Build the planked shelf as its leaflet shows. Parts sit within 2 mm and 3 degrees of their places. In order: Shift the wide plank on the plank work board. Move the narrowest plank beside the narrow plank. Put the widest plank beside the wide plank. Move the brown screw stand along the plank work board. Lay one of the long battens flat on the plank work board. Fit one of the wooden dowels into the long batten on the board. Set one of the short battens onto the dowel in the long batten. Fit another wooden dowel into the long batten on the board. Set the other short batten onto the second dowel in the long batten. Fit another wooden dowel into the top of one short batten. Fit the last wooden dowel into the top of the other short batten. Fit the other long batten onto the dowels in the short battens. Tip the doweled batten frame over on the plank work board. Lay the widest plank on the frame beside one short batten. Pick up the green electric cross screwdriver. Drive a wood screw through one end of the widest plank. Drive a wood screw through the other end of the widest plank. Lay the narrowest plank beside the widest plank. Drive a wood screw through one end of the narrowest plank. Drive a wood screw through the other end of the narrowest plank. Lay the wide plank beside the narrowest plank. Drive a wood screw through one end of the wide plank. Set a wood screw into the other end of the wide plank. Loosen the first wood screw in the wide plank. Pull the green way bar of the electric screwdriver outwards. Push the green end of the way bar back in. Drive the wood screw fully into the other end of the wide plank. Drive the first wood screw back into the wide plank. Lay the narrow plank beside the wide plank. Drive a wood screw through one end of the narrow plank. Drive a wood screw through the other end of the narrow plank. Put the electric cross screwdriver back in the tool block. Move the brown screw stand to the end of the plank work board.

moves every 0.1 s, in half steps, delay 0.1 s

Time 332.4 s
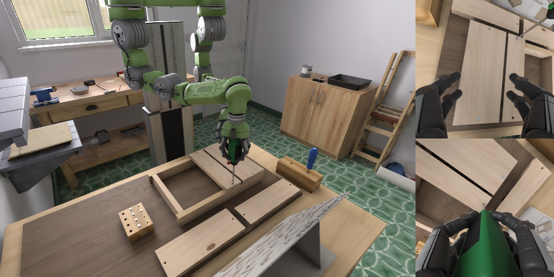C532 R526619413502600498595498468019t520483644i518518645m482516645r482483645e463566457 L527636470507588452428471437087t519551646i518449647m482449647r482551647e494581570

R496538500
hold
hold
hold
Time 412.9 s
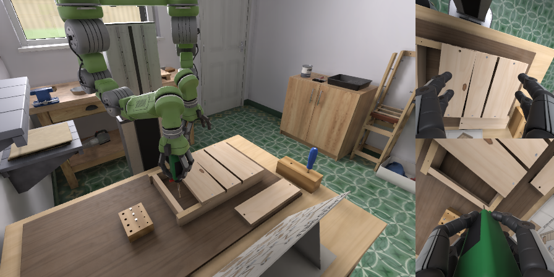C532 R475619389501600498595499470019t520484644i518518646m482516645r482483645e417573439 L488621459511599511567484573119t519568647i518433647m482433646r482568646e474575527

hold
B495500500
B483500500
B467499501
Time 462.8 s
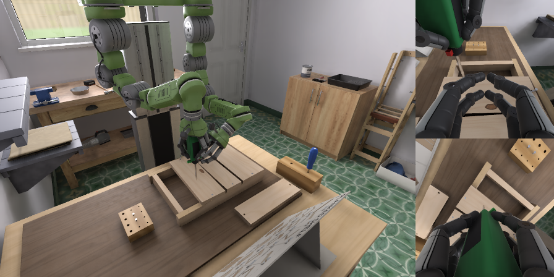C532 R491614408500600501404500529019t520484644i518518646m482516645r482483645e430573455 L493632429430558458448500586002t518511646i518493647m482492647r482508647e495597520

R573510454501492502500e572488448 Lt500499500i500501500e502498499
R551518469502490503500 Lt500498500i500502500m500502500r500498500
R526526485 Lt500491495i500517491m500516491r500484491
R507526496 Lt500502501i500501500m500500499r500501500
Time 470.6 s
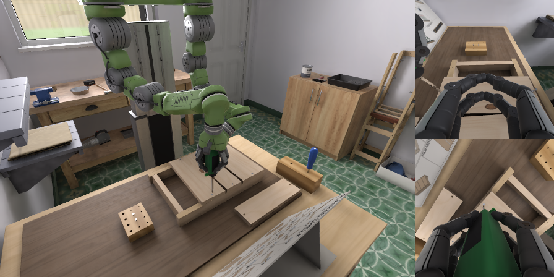C532 R505620399498600502403498524018t521484644i518518646m482516645r482483645e445570444 L493632429430558458448500586000t518506641i518497643m482495642r482504641e495595520

Lt500486491i500524482m500524484r500477484
Lt500492495i500516490m500516491r500485491
Lt500498499i500508497m500507497r500493497
Lt500504502i500499502m500498501r500502502
Lt500505503i500496503m500496503r500504503
Lt500503502i500497502m500497502r500503502
Lt500490496i500514492m500514493r500486493
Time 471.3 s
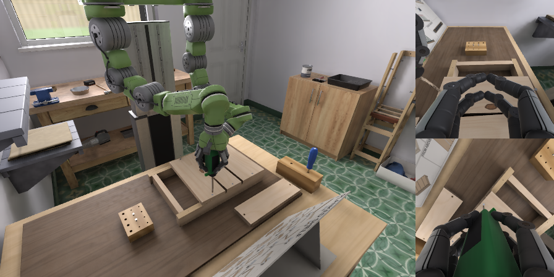C532 R505620399498600502403498524018t521484644i518518646m482516645r482483645e445570444 L493632429430558458448500586000t518511643i518495645m482492644r482507644e495595520

Lt500473484i500535473m500536474r500465474
Lt500466474i500543456m500544457r500456457
Lt500473481i500537467m500537468r500463468
Lt500480487i500530476m500530478r500471478
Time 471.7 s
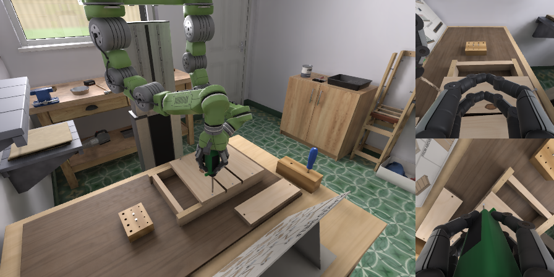C532 R505620399498600502403498524018t521484644i518518646m482516645r482483645e445570444 L493632429430558458448500586000t518506642i518498643m482495642r482504642e495595520

Lt500487491i500523484m500522485r500478485
Lt500493496i500514491m500514492r500487492
Lt500499500i500506498m500505498r500495498
Lt500505503i500496503m500496503r500504503
Lt500504502
hold
Lt500489495i500515492m500515492r500486492
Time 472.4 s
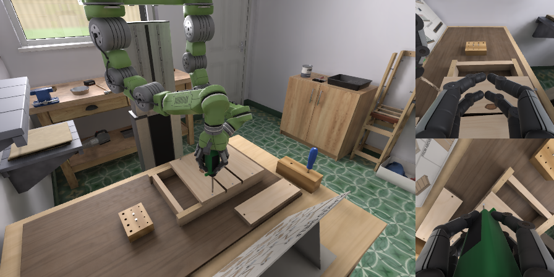C532 R505620399498600502403498524018t521484644i518518646m482516645r482483645e445570444 L493632429430558458448500586001t518512644i518494646m482491645r482508644e495595520

Lt500473484i500536472m500536474r500465474
Lt500466474i500543455m500544457r500456457
Lt500473481i500537466m500537468r500463469
Lt500480487i500530476m500530477r500471478
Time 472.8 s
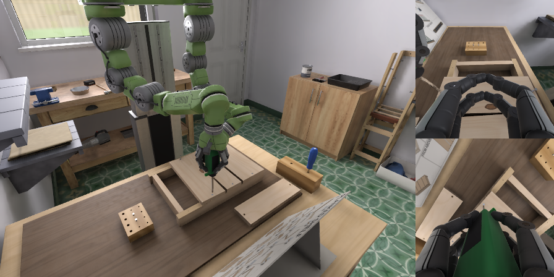C532 R505620399498600502403498524018t521484644i518518646m482516645r482483645e445570444 L493632429430558458448500586000t518507641i518497643m482494642r482504642e495595520

Lt500487492i500523484m500522485r500478486
Lt500493496i500515491m500514492r500487492
Lt500499499i500506497m500506497r500495498
Lt500505502i500496502m500496502r500505502
Lr500504502
Lm500498502r500503502
Lt500490496i500515492m500515493r500486493
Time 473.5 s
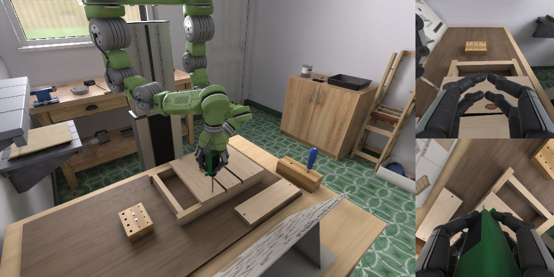C532 R505620399498600502403498524018t521484644i518518646m482516645r482483645e445570444 L493632429430558458448500586001t518511643i518494645m482491644r482508644e495595520

Lt500474485i500536473m500536475r500465475
Lt500466474i500543456m500544457r500456458
Lt500473481i500537467m500537468r500463469
Lt500480487i500530476m500530477r500470478
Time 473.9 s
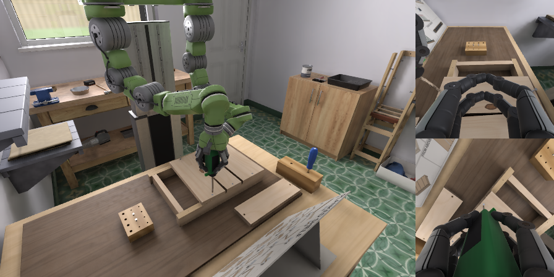C532 R505620399498600502403498524018t521484644i518518646m482516645r482483645e445570444 L493632429430558458448500586000t518507641i518497643m482494642r482504642e495595520

Lt500487492i500523484m500522485r500478486
Lt500493496i500514492m500514492r500486493
Lt500499499i500506497m500505497r500495498
Lt500505502i500496503m500496502r500505503
Lm500497502
hold
Lt500483492i500523485m500523486r500477486
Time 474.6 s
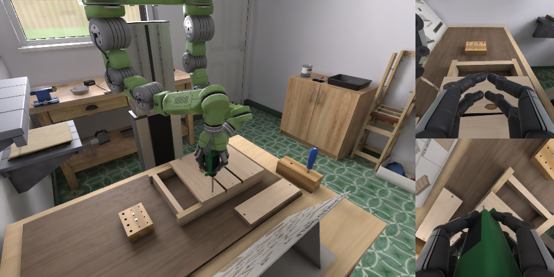C532 R505620399498600502403498524018t521484644i518518646m482516645r482483645e445570444 L493632429430558458448500586002t518512643i518494646m482491644r482508644e495595520

Lt500468480i500541464m500542466r500459466
Lt500466473i500543453m500544456r500456455
Lt500472479i500538463m500538466r500462465
Lt500479485i500533472m500532475r500468475
Lt500485490i500526480m500524483r500475482
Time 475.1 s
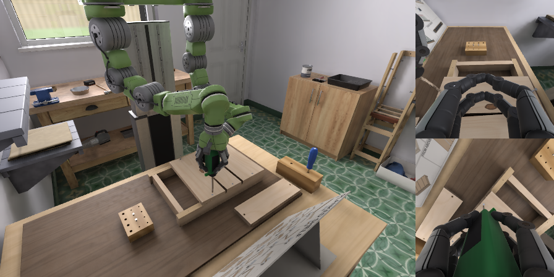C532 R505620399498600502403498524018t521484644i518518646m482516645r482483645e445570444 L493632429430558458448500586000t518506641i518497643m482495642r482504642e495595520

Lt500492495i500518488m500517490r500483490
Lt500497499i500510495m500509496r500491496
Lt500503502i500501501m500500501r500500501
Lt500505503i500496503m500496503r500504503
Li500497502r500503502
Lt500497498i500505497m500505497r500494497
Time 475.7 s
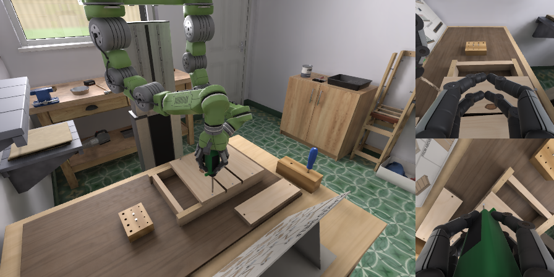C532 R505620399498600502403498524018t521484644i518518646m482516645r482483645e445570444 L493632429430558458448500586000t518511644i518495645m482492644r482508644e495595520

Lt500478487i500529479m500529480r500471480
Lt500466476i500543458m500543460r500458460
Lt500471480i500538465m500538466r500462466
Lt500478486i500532474m500531476r500469476
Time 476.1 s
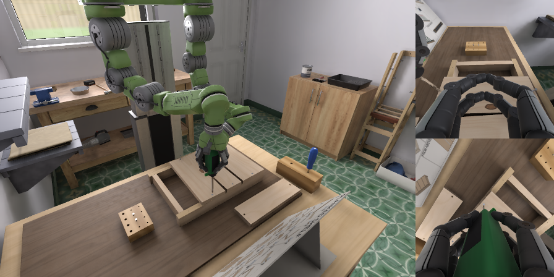C532 R505620399498600502403498524018t521484644i518518646m482516645r482483645e445570444 L493632429430558458448500586000t518506641i518498643m482495641r482504641e495595520

Lt500485490i500525482m500523484r500477484
Lt500491495i500517490m500516491r500484491
Lt500497498i500508496m500508497r500493497
Lt500503502i500499502m500499502r500501502
Lt500505502i500496503m500496503r500504503
Lm500497502
Lt500489495i500516491m500515492r500485492
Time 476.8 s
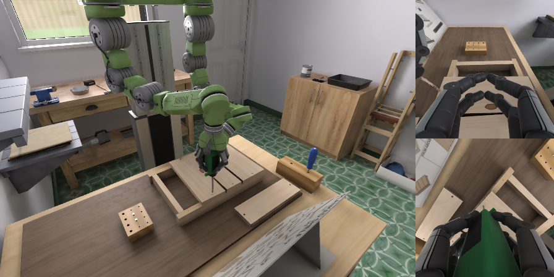C532 R505620399498600502403498524018t521484644i518518646m482516645r482483645e445570444 L493632429430558458448500586001t518511643i518495645m482492644r482508644e495595520

Lt500472483i500537470m500536472r500464472
Lt500467476i500542457m500542459r500458459
Lt500474482i500536468m500535470r500465470
Lt500481487i500529476m500528479r500472479
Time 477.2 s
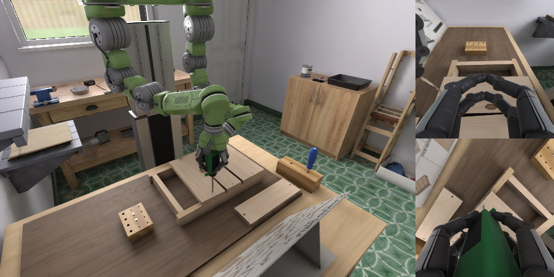C532 R505620399498600502403498524018t521484644i518518646m482516645r482483645e445570444 L493632429430558458448500586000t518506641i518497643m482495641r482504641e495595520

Lt500487492i500522484m500520487r500480486
Lt500494496i500514491m500512493r500487493
Lt500501500i500505498m500504499r500496499
Lt500505503i500496503m500496503r500504503
hold
Li500497502
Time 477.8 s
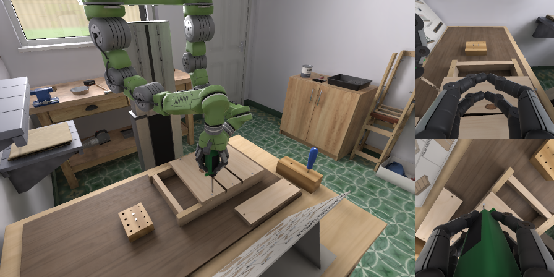C532 R505620399498600502403498524018t521484644i518518646m482516645r482483645e445570444 L493632429430558458448500586000t518510643i518495645m482492643r482507643e495595520

Lt500483491i500523485m500523486r500477486
Lt500468479i500542463m500541466r500459466
Lt500466473i500544453m500544456r500456456
Lt500473480i500538465m500538467r500462467
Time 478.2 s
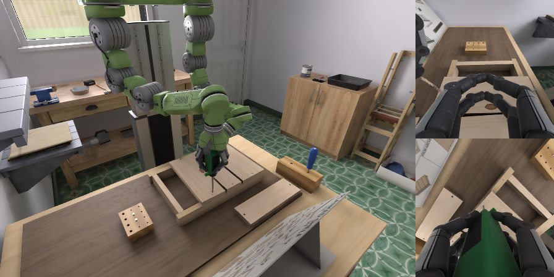C532 R505620399498600502403498524018t521484644i518518646m482516645r482483645e445570444 L493632429430558458448500586000t518506642i518497643m482495641r482504642e495595520

Lt500479485i500532473m500531476r500469475
Lt500486491i500525482m500524484r500476484
Lt500492495i500517489m500516491r500484490
Lt500498499i500509496m500508497r500492497
Lt500503501i500500501m500499501r500501501
Lt500505503i500496503m500496503r500504503
Lt500503502m500497502r500503502
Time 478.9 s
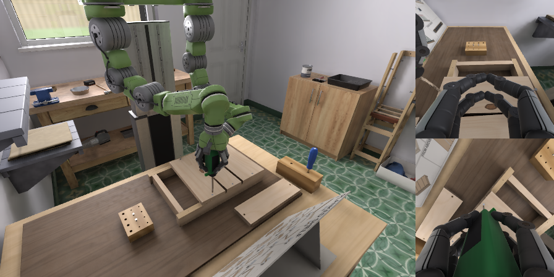C532 R505620399498600502403498524018t521484644i518518646m482516645r482483645e445570444 L493632429430558458448500586000t518510642i518496644m482493643r482507643e495595520

Lt500492497i500511494m500510494r500490494
Lt500475486i500534475m500532477r500467476
Lt500465473i500544454m500543457r500456456
Lt500473480i500537466m500536469r500464468
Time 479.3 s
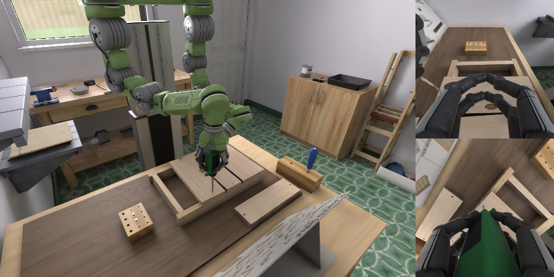C532 R505620399498600502403498524018t521484644i518518646m482516645r482483645e445570444 L493632429430558458448500586000t518507642i518498643m482495641r482504641e495595520

Lt500480486i500531475m500529478r500471478
Lt500486491i500524483m500522486r500479486
Lt500493496i500516491m500514493r500486493
Lt500499499i500507497m500506498r500494498
Lt500504502i500497502m500497503r500503503
Lt500504502i500496503m500496503r500503503
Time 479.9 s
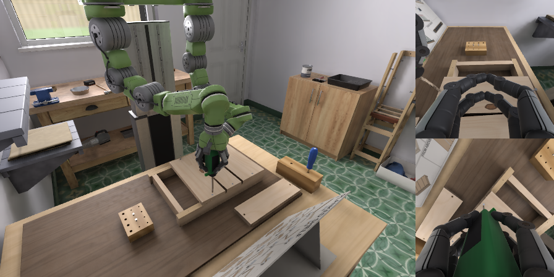C532 R505620399498600502403498524018t521484644i518518646m482516645r482483645e445570444 L493632429430558458448500586000t518509642i518497644m482494642r482506642e495595520

Li500497502
Lt500492497i500512494m500512494r500488494
Lt500475485i500534474m500534476r500466475
Lt500465474i500544454m500545457r500455456
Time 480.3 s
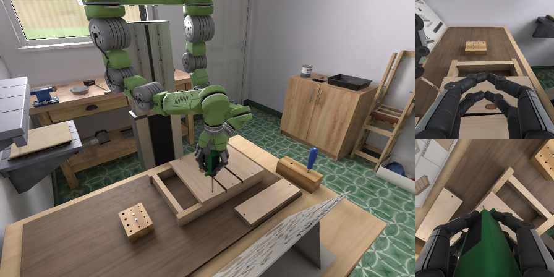C532 R505620399498600502403498524018t521484644i518518646m482516645r482483645e445570444 L493632429430558458448500586000t518509643i518498644m482494643r482505643e495595520

Lt500472481i500537466m500538468r500462467
Lt500479486i500531475m500530477r500469476
Lt500486491i500524483m500523485r500477484
Lt500492495i500515490m500514491r500485491
Lt500499499i500507497m500506497r500494497
Lt500505502i500497502m500497502r500503502
Li500496502m500496502r500504502
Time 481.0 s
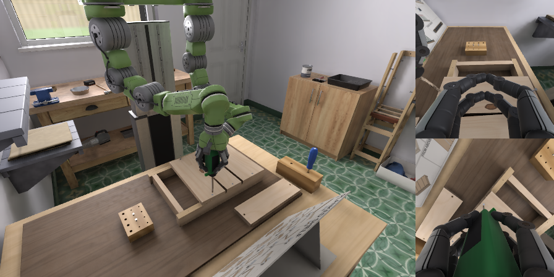C532 R505620399498600502403498524018t521484644i518518646m482516645r482483645e445570444 L493632429430558458448500586000t518508641i518497643m482494642r482505642e495595520

Li500497502m500497502
Lt500493498i500510496m500510496r500490496
Lt500476487i500532477m500532479r500468478
Lt500466475i500544456m500544459r500456458
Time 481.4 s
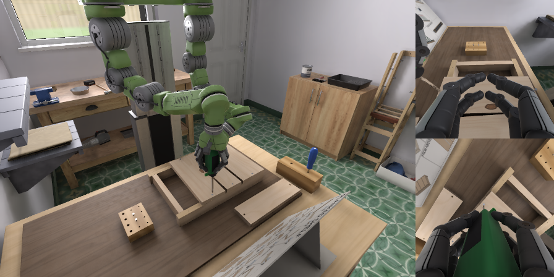C532 R505620399498600502403498524018t521484644i518518646m482516645r482483645e445570444 L493632429430558458448500586000t518510643i518496645m482493644r482507644e495595520

Lt500472480i500538464m500538466r500461466
Lt500479486i500532474m500531476r500469476
Lt500486491i500525482m500524484r500476484
Lt500492495i500517489m500515491r500484491
Lt500498499i500508496m500507497r500493497
Lt500504502i500498502m500498502r500502502
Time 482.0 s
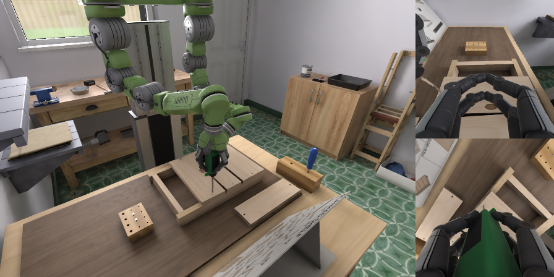C532 R505620399498600502403498524018t521484644i518518646m482516645r482483645e445570444 L493632429430558458448500586000t518507641i518497644m482494642r482505642e495595520

Lt500505502i500496502m500496502r500504502
hold
Lt500490496i500514492m500513493r500487493
Lt500473485i500535473m500534475r500466475
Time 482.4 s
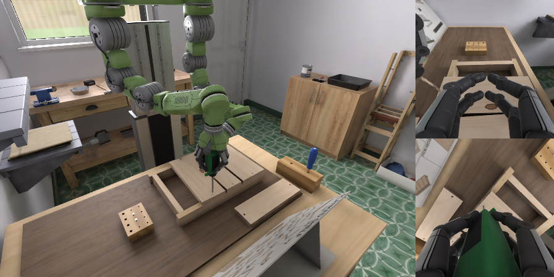C532 R505620399498600502403498524018t521484644i518518646m482516645r482483645e445570444 L493632429430558458448500586001t518512643i518494645m482491644r482508644e495595520

Lt500464473i500544453m500544455r500456455
Lt500472479i500538464m500538466r500463466
Lt500479485i500533473m500530476r500470476
Lt500485490i500526481m500523484r500477484
Lt500492495i500518489m500516491r500484491
Lt500497498i500509495m500508497r500492497
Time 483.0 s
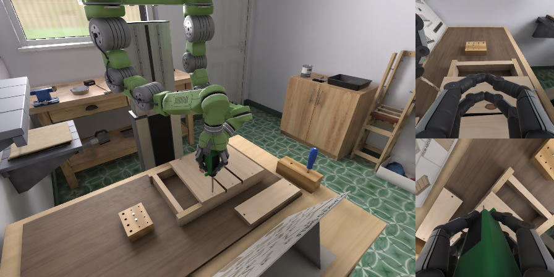C532 R505620399498600502403498524018t521484644i518518646m482516645r482483645e445570444 L493632429430558458448500586000t518507641i518497643m482495641r482505641e495595520

Lt500503501i500499501m500499502r500501502
Lt500504502i500496503m500496503r500504503
Lm500497502
Lt500497500i500504499m500503499r500497499
Lt500479490i500529480m500527482r500473482
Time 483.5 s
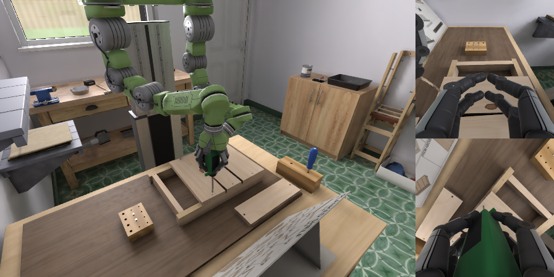C532 R505620399498600502403498524018t521484644i518518646m482516645r482483645e445570444 L493632429430558458448500586001t518511643i518494646m482491644r482508644e495595520

Lt500467478i500544459m500543462r500457462
Li500540461m500540464r500460464
Lt500477484i500534471m500533475r500468475
Lt500484489i500527479m500525483r500475482
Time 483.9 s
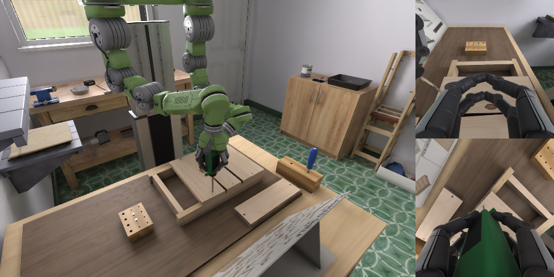C532 R505620399498600502403498524018t521484644i518518646m482516645r482483645e445570444 L493632429430558458448500586000t518505641i518497644m482495641r482504642e495595520

R498500501 Lt500487491i500524483m500521486r500479486
R497506502 Lt500498497i500510493m500508495r500492495
R498512504 Lt500512502i500488502m500489502r500511502
R498516504 Lt500518504i500478505m500480505r500521505
R499514503 Lt500516504i500479505
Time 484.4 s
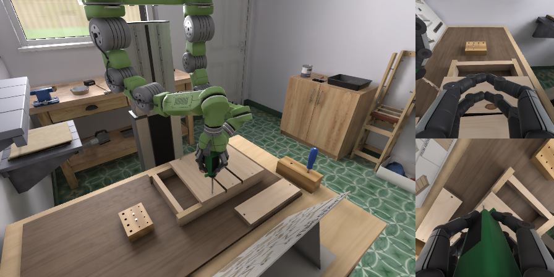C532 R505622399498600502403498525018t521484644i518518646m482516645r482483645e445571444 L493632429430558458448500586000t518510641i518496643m482493642r482506642e495595520

Lt500507502i500488502m500490503r500511503
Lt500500501i500497500m500498501r500502501
Lt500498501i500501500m500502500r500498500
Lt500497501i500502500r500497500
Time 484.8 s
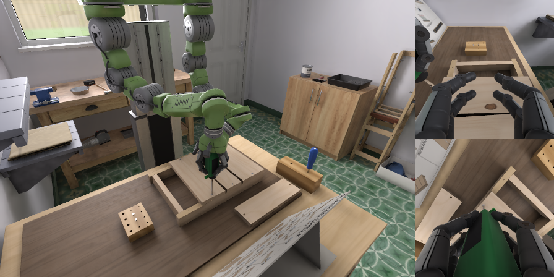C532 R505623399498600502403498525018t521484644i518519646m482516645r482483645e445572444 L493632429430558458448500586031t518524645i518476648m482476647r482524647e495595520

Li500503500m500503500
Lt500498500r500498500
L500498500t500498500i500502499m500502500r500498500
hold
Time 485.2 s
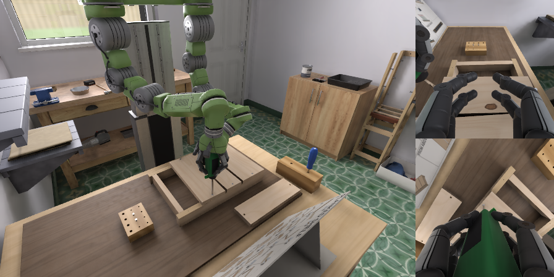C532 R505623399498600502403497525018t521484644i518519646m482516645r482483645e445572444 L493632429430558458448500586026t518521646i518479648m482479647r482521647e495595520

Li500501499m500501500
Li500501500m500501500r500499500
Lt500499500m500501500r500499500
Lm500501500
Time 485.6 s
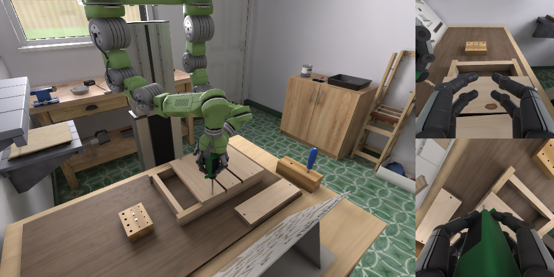C532 R505623399498600502403497525018t521484644i518518646m482516645r482483645e445572444 L493632429430558458448500586023t518519646i518481647m482480646r482519647e495595520

R497508502 Li500501500m500501500r500499500
R497514502 Lm500501500
R497518502
R498524501 L499500498
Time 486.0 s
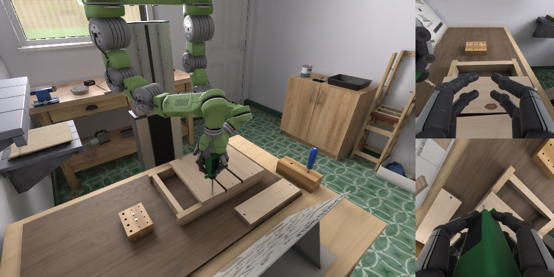C532 R505624399498600502403498526018t521485644i518519646m482516645r482483645e445572444 L493632429430558458448500586021t518519646i518481647m482481646r482519647e495595520

R498528501
R497530502
R497530502
R497532502
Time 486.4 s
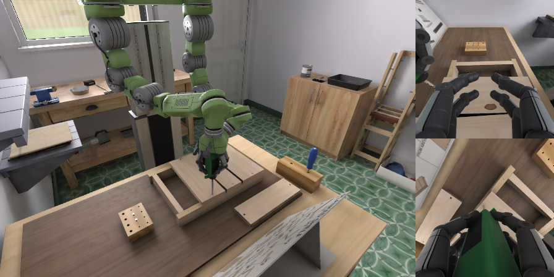C532 R505624399498600502404498527018t521485644i518519645m482516645r482483645e446572443 L493632429430558458448500586021t518519646i518482647m482482646r482518647e495595520

hold
R497534502
hold
hold
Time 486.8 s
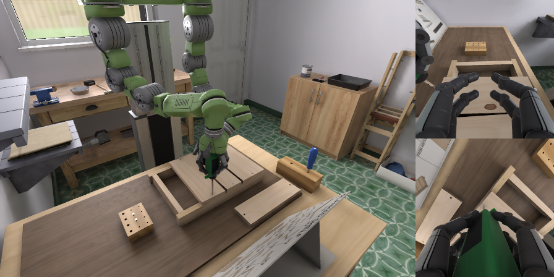C532 R505624399498600502404498527018t521485644i518519645m482516645r482483645e446572443 L492632429430558458448500586021t518519646i518482647m482482646r482518647e495595520

hold
R497532502
hold
hold
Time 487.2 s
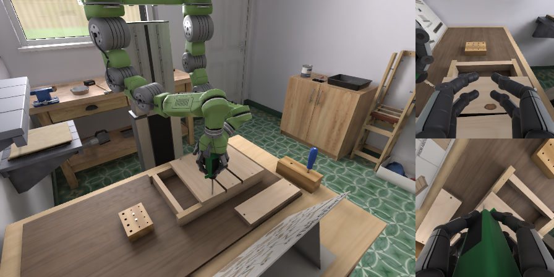C532 R505624399498600502403498526018t521485644i518519645m482516645r482483645e446571443 L492632429430558458448500586021t518519646i518482647m482482646r482518647e495595520

hold
hold
hold
hold
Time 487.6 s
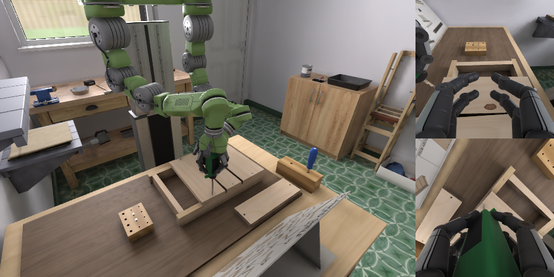C532 R505623399498600502403498526018t521485644i518519645m482516645r482483645e446571443 L492632429430558458448500586021t518519646i518482647m482482646r482518647e495595520

R497510499
R499488498
R501472497
R500464500
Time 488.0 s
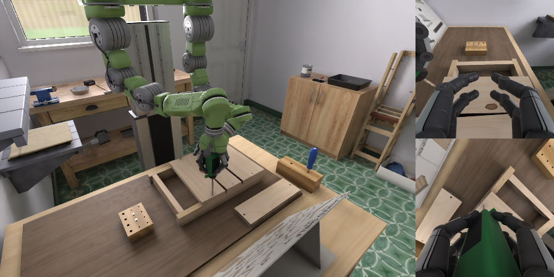C532 R505622399497600503403497525018t521485644i518518646m482516645r482483645e446571443 L493632428430558458448499586021t518519646i518482647m482482646r482518647e495595520

R498470504
hold
hold
hold
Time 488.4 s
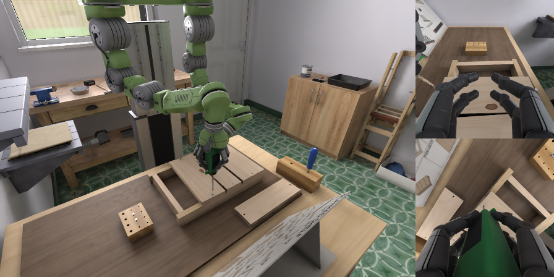C532 R505618399498600502403498525018t521484644i518518646m482516645r482483645e446569443 L493632429430558458448500586021t518519646i518482647m482482646r482518647e495595520

hold
hold
R500498500
R500496500
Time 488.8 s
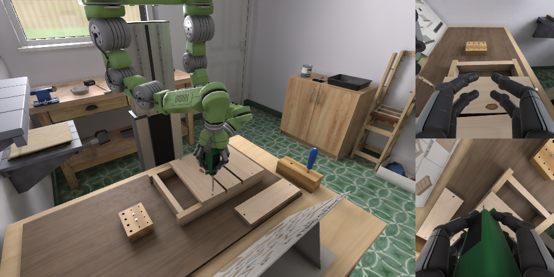C532 R505618399498600502403498524018t521484644i518518646m482516645r482483645e446569443 L493632428430558458448500586021t518519646i518482647m482482646r482518647e495595520

R498496501
hold
hold
hold
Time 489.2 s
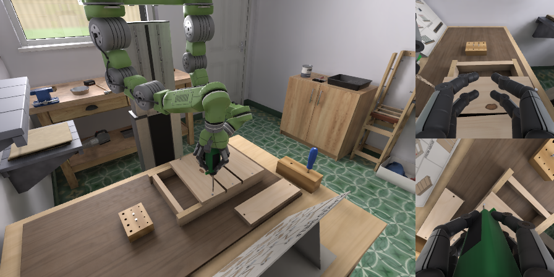C532 R505618399498600502403498524018t521484644i518518646m482516645r482483645e446569443 L493632429430558458448500586021t518519646i518482647m482482646r482518647e495595520

R498480501500504500500 Lt500496501i500505500m500505500r500495500
R497466499500512500500
R495464491499532498500 Lt500496500i500505500m500505500r500495500
R492474486499552498500 Lt500494500i500505500m500505500r500495500
R489482481499564498500 Lt500494500i500505500m500505500r500495500
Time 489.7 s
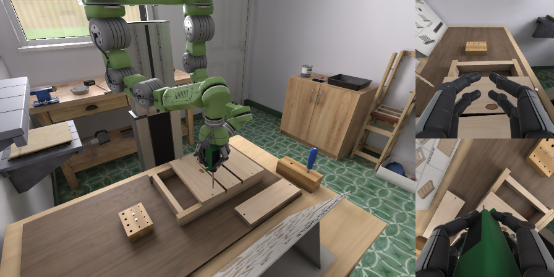C532 R505614398499600502406498534018t521484644i518518646m482516645r482483645e446566443 L493632428430558458448500586013t518515647i518486647m482486646r482514647e495595520

R490484478499568498500 Lt500495500i500505500m500505500r500495500
R488486479499570498500 Lt500494500i500506500m500505500r500495500
R490486483499570498500 Lt500495500i500506500m500505500r500495500
R488490486500568500500 Lt500495498i500507497m500507497r500493497
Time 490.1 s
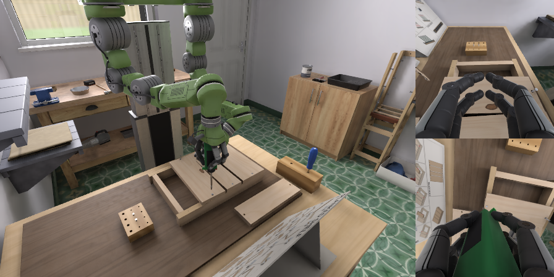C532 R504611393501600502432499573018t521484644i518518646m482516645r482483645e445562441 L493632428430558458448500586000t518508647i518492647m482492647r482508647e495595520

R489488488500568500500 Lt500481490i500527484m500526485r500474485
R489488493499568498500 Lt500486493i500521489m500520490r500480490
R490488494501568497500 L500496500500498500500t500493497i500510496m500509497r500491497
R488490495502568499500 L503486494501490497500t500497499i500505498m500504499r500496499
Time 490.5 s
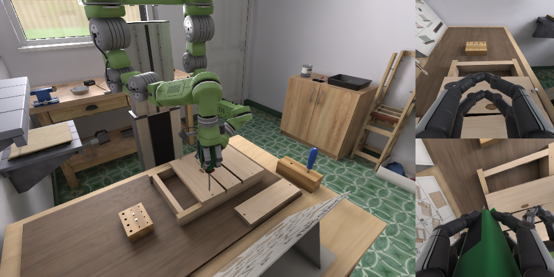C532 R502609390502600501474500597018t521484644i518518646m482516645r482483645e443559440 L493632428430558458448500586000t518505646i518494646m482495646r482505646e495595520

R490488494502570499500 L509472483501480495500t500498498i500505498m500504498r500496498
R493488495500570500500 L511462475503466494500
R493488495500568500500 L514454471502452492500t500497498
R493486495502568499500 L514448469499444494500i500505498m500504498
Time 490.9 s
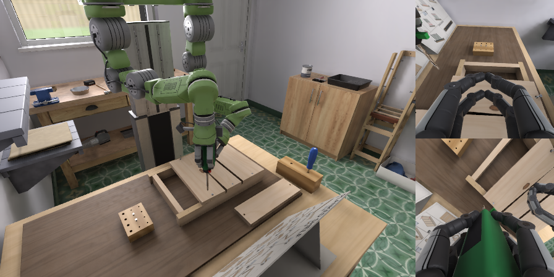C532 R500607389504600501523499597018t521484644i518518646m482516645r482483645e442556441 L495628425438560450437500578000t518506646i518494647m482494647r482506647e494594522

R493486492502568499500 L518444467498440497500
R494486490502562499500 L519442461496438500500
R494488490502554499500 L519444457495440503500i500504498r500496498
R494488490500542500500 L514458453494448506500
